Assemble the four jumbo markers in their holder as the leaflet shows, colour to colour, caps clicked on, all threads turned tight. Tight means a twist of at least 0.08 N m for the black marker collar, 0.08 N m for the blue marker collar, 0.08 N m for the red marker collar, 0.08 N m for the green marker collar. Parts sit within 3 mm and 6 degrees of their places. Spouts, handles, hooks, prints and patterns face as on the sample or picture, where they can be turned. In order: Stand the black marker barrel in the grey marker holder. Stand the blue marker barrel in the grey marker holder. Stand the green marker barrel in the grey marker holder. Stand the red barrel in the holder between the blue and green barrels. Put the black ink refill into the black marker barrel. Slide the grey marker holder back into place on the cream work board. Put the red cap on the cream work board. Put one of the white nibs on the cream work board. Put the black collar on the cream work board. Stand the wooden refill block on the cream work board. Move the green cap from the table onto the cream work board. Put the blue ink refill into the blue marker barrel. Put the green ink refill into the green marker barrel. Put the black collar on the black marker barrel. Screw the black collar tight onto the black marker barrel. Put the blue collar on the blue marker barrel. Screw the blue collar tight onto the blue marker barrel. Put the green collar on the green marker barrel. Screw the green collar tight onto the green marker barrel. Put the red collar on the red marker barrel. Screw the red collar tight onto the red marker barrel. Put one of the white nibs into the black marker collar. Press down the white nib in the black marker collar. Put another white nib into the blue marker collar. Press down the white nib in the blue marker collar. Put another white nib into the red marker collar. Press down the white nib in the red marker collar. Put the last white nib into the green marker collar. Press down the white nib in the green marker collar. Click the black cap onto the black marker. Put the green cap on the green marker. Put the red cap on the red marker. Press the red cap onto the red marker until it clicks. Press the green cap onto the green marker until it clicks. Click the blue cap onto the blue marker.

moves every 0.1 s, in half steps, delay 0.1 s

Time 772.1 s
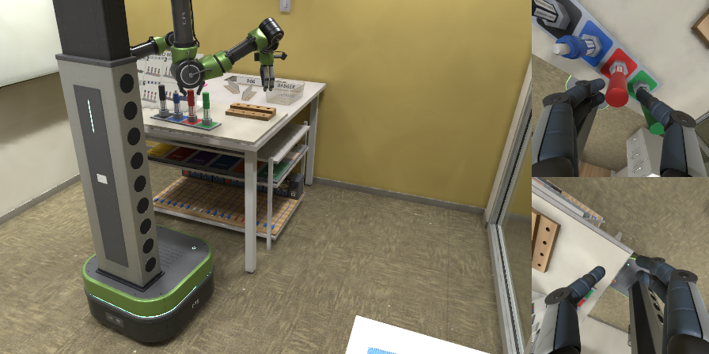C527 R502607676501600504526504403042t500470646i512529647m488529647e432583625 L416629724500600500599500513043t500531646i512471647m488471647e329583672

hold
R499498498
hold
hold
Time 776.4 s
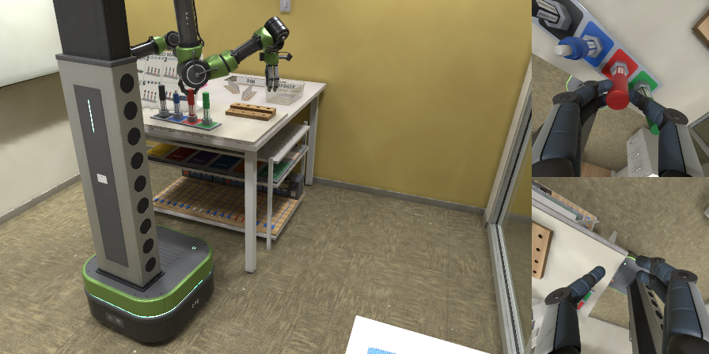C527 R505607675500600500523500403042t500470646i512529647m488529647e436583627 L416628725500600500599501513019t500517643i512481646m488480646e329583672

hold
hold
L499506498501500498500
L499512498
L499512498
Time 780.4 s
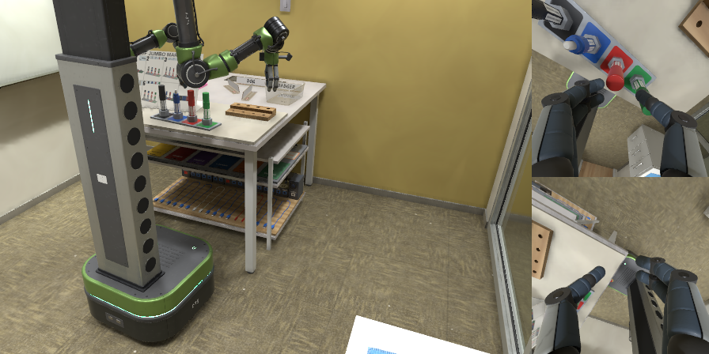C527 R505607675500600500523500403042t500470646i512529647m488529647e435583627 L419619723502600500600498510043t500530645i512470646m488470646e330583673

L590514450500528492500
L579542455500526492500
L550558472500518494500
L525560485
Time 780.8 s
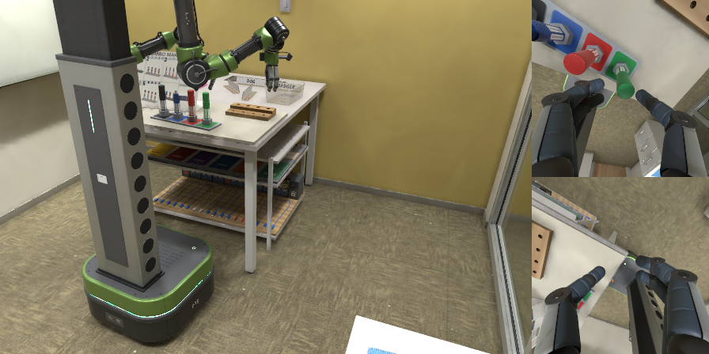C527 R506607675500600500523500403042t500470646i512529647m488529647e435583627 L433622715506600500600494495043t500530645i512470646m488470646e336583677

L507544494
hold
hold
hold
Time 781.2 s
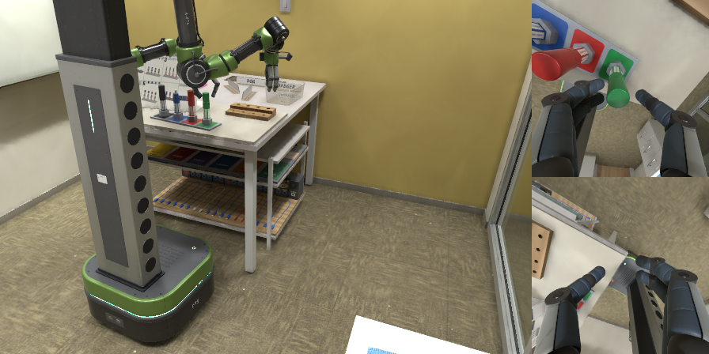C527 R505607675500600500523500403042t500470646i512529647m488529647e435583627 L435629714507600500599493492043t500530645i512470646m488470646e337583677

hold
Lt500497500i500504500m500503500
Lt500496500i500505500m500504500
hold
Lt500496500i500505500m500504500
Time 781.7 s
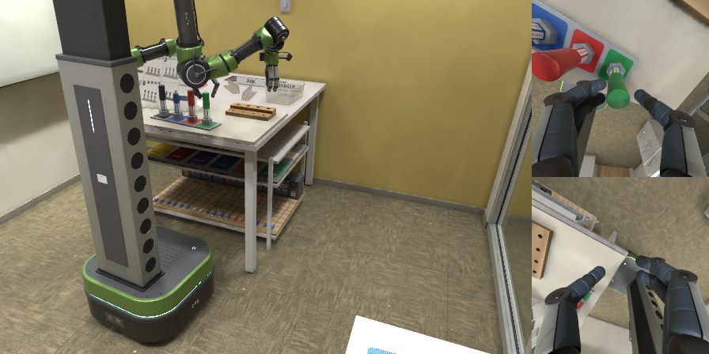C527 R505607675500600500523500403042t500470646i512529647m488529647e435583627 L435629714507600500599493492038t500528645i512473646m488472646e336583677

Lt500496500i500504500m500504500
L498498499i500504500m500504500
Lt500496500i500504500m500504500
Lt500496500i500504500m500504500
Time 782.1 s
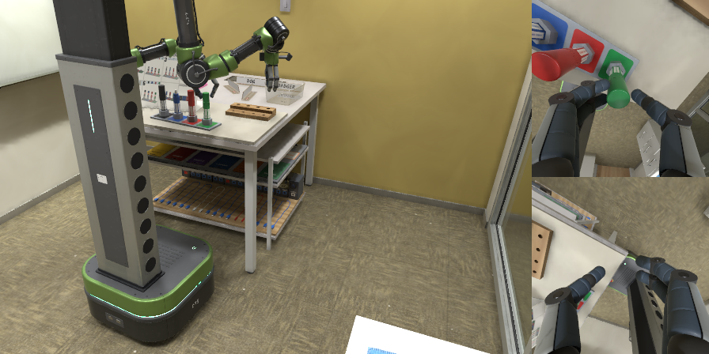C527 R505607675500600500523500403042t500470646i512529647m488529647e435583627 L435629714507600500599493492029t500524645i512478646m488477646e336583677

Li500504500m500504500
Lt500496500i500504500m500504500
Lt500501500i500501500m500499500
Lt500489496i500508497m500508497
Lt500478490i500517493m500517494
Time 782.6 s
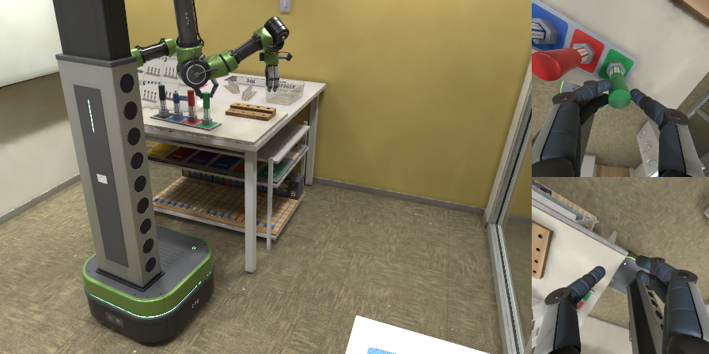C527 R505607675500600500523500403042t500470646i512529647m488529647e435583627 L435629714507600500599493492024t500521645i512480647m488479647e336583677

Lt500470485i500523490m500523491
Lt500473486i500523490m500523491
Lt500474487m500524490
Lt500475488i500524490
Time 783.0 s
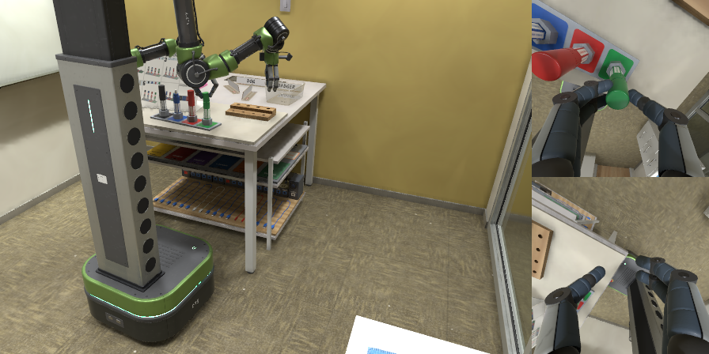C527 R505607675500600500523500403042t500470646i512529647m488529647e435583627 L435629714507600500599493492020t500517643i512481646m488480646e336583677

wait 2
L498500499
L496504499
L494512500
L493518498
L493526498
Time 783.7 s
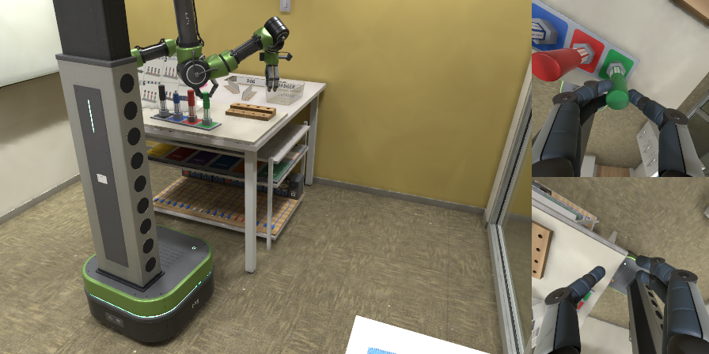C527 R505607675500600500523500403042t500470646i512529647m488529647e435583627 L434629714507600500599493492019t500517643i512482646m488480646e336583677

L493530498
L493530498
L493526498t500474487i500522491m500522492
L495514497
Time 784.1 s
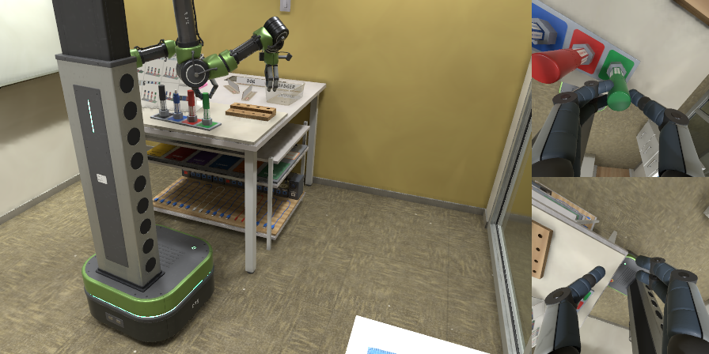C527 R505607675500600500523500403042t500470646i512529647m488529647e435583627 L434630714508600500599492492019t500518643i512483645m488481645e336583677

L498504499
L499494498
L499486498
L499484498
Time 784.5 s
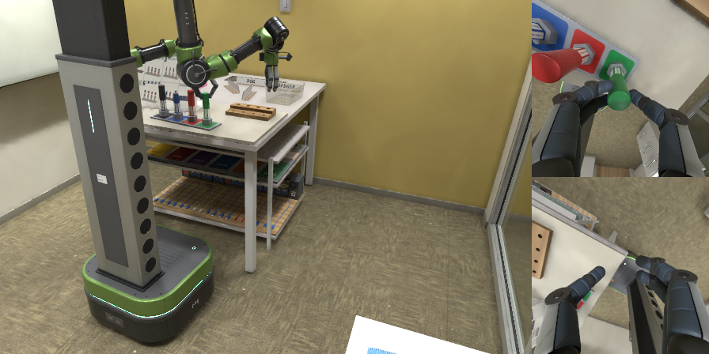C527 R505607675500600500523500403042t500470646i512529647m488529647e435583627 L434630714507600500599493492019t500518643i512483645m488481645e336583677

hold
hold
hold
hold
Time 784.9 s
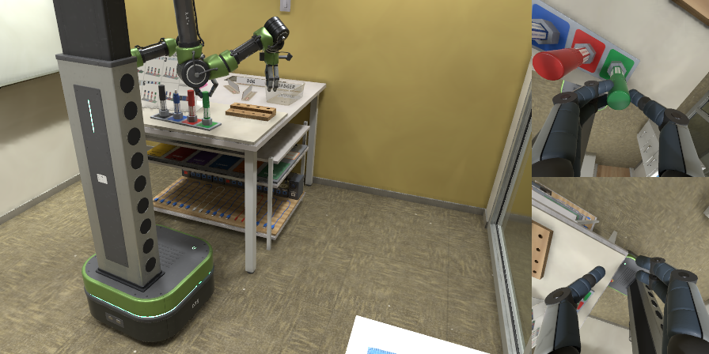C527 R505607675500600500523500403042t500470646i512529647m488529647e436583627 L434628714507600500599493492020t500518643i512482645m488481645e336583677

L499498498499500498500
L499502498
L500508500
L500512500
hold
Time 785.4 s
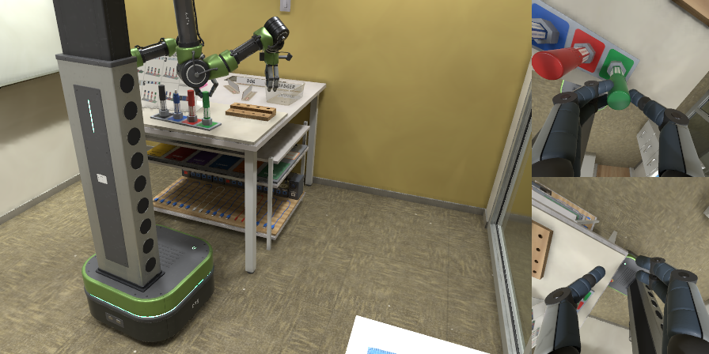C527 R505607675500600500523500403042t500470646i512529647m488529647e435583627 L434628714507600500599493492020t500518643i512482645m488481645e336583677

hold
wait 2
Lt500486494i500512496m500512496
Lt500499500i500501500m500501500
Lt500501500i500499500m500499500
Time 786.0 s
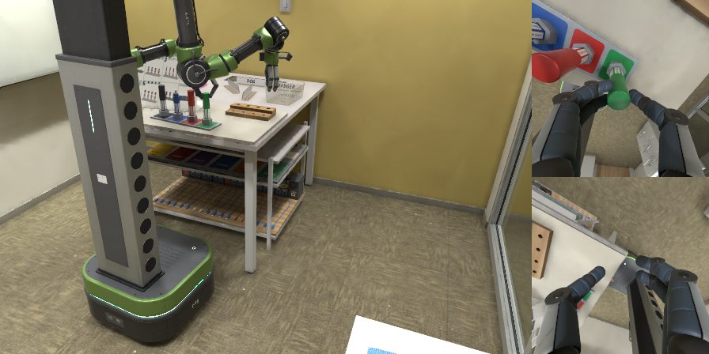C527 R505607675500600500523500403042t500470646i512529647m488529647e435583627 L434630714507600500599493492020t500519643i512482645m488480645e336583677

Lt500502500i500497500m500497500
Lt500503500i500497500m500496500
Lt500508500i500491500m500492500
Lt500509501i500489501m500491501
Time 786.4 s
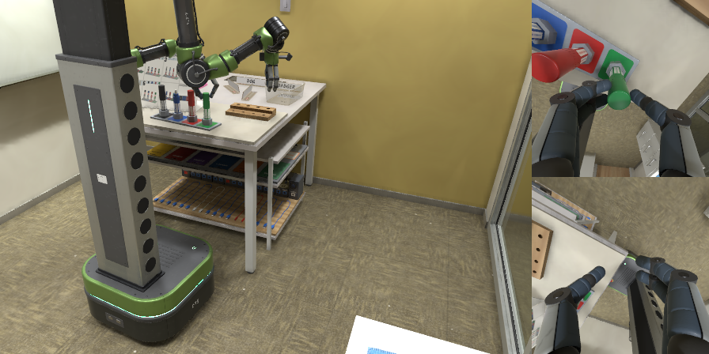C527 R505607675500600500523500403042t500470646i512529647m488529647e435583627 L435630714507600500599493492027t500522644i512479646m488477646e336583677

Li500492501m500494501
Lt500504501
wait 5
L498492499
L498478499
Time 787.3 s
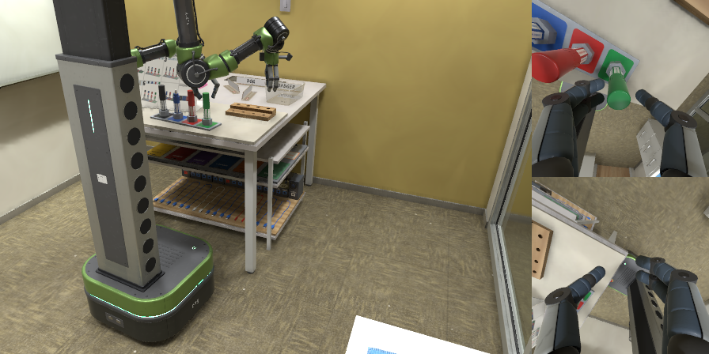C527 R505607675500600500523500403042t500470646i512529647m488529647e435583627 L435630714507600499599493492043t500530645i512470647m488470647e336583677

L498462499
L498450499
L498454499
L498470499
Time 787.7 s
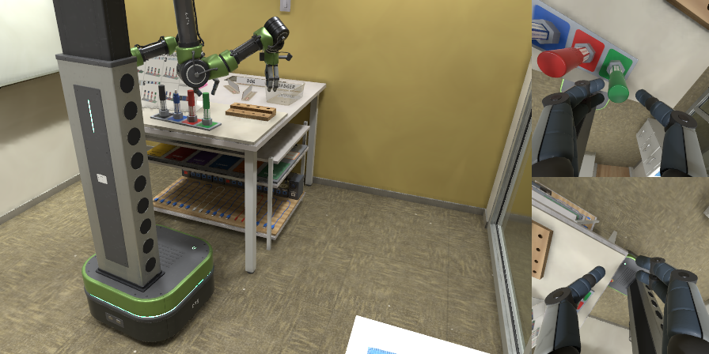C527 R505607675500600500523500403042t500470646i512529647m488529647e435583627 L434625714507600499599493492043t500530645i512470647m488470647e337583677

L498486499
hold
hold
hold
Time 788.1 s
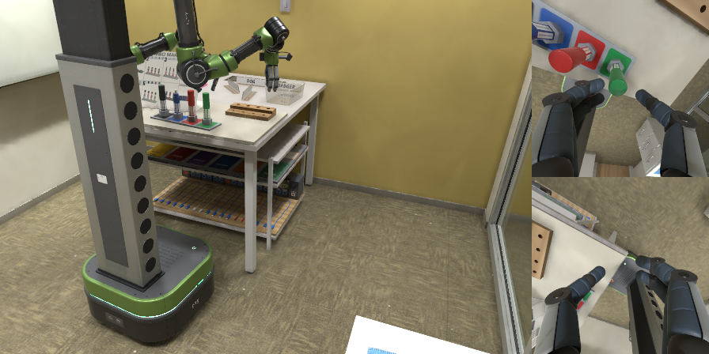C527 R505607675500600500523500403042t500470646i512529647m488529647e435583627 L434621714507600499599493492043t500530645i512470647m488470647e337583677

L498484499t500504500i500497500m500497500
L498468499
L500446500
L500436500
L498436501
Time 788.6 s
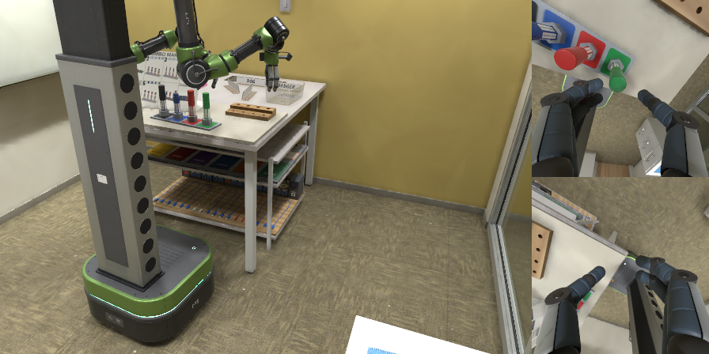C527 R505607675500600500523500403042t500470646i512529647m488529647e435583627 L434617714507600500599493492049t500534645i512468647m488468647e338583678

L498446499
L498466499
hold
hold
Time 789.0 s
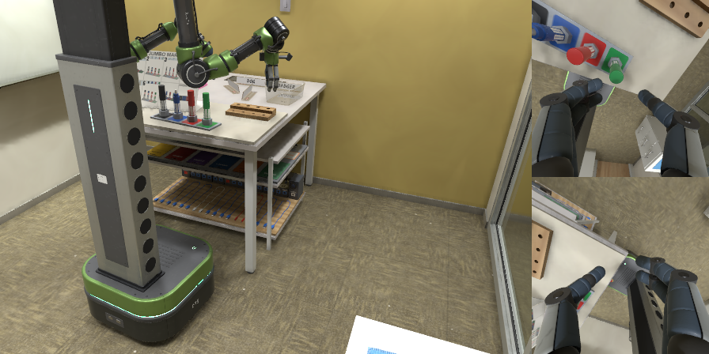C527 R505607675500600500523500403042t500470646i512529647m488529647e435583627 L435608714507600500599493492050t500534645i512467647m488467647e340583679

L498496499
hold
L498498499
B499501499
B497505496
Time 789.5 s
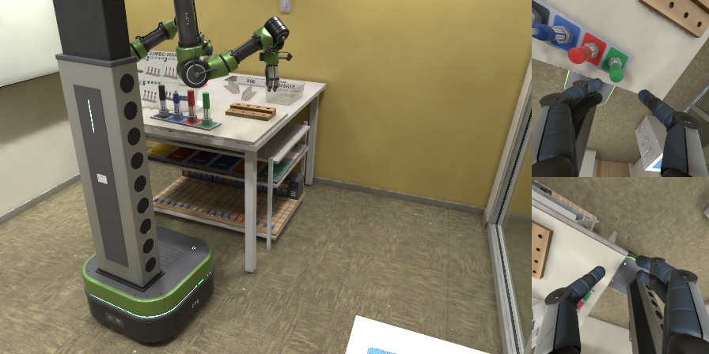C527 R505607675500600500523500403042t500470646i512529647m488529647e435583627 L435607714507600499599493492050t500534645i512467647m488467647e341583679

B493510491
B489515485
B485520480
B481525475
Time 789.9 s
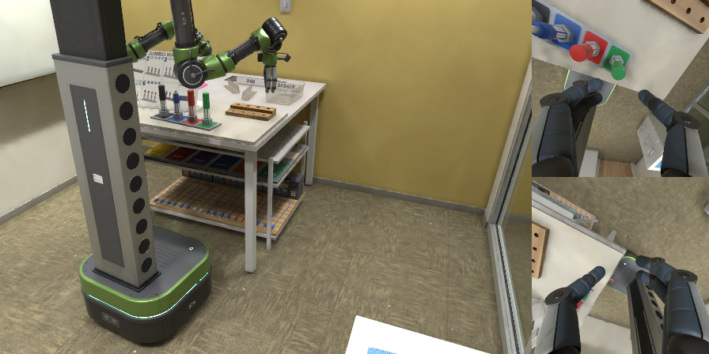C527 R503608671500600500521500402042t500470646i512529647m488529647e431583624 L433608712507600499599493490050t500534645i512467647m488467647e337583679

B478530471
B475535467
B473539463
B470542458
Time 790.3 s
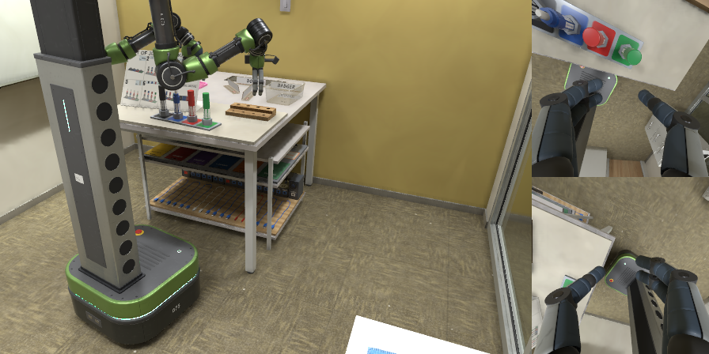C527 R490607658500600500512500401042t500470646i512529647m488529647e415583617 L423607705507600499598493481050t500534645i512467647m488467647e326583680

B467546455
B465550452
B463553449
B462556446
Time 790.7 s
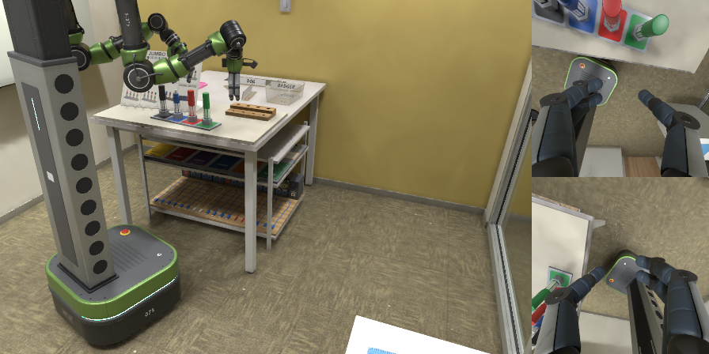C527 R469608640500600500499500400042t500470646i512529647m488529647e389583609 L409608695507600498595493469050t500534645i512467647m488467647e309583683

B460558444
B459560443
B458560442
B458561441
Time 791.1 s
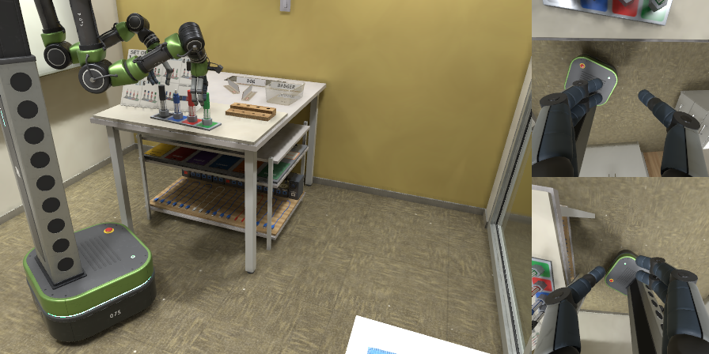C527 R438607621500600500483500402042t500470646i512529647m488529647e355583604 L389607685506600497588493454050t500534645i512467647m488467647e289583690

B458562441
B458562441
B459561441
B459560442
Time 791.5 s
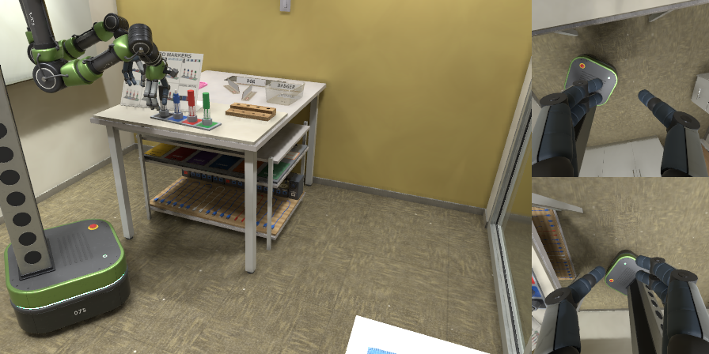C527 R404607607500600500466500406042t500470646i512529647m488529647e319583605 L366607679506600496579493439050t500534645i512467647m488467647e268583701

B460558444
B461556446
B463554448
B465551451
